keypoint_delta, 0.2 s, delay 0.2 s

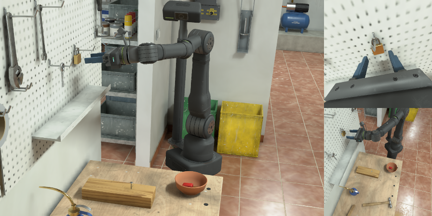R -253 441 1632, -97 17 18, 18 1 98, 59. Camera 1862, 1 36 93, 100 -4 0

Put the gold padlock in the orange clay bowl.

R463506506
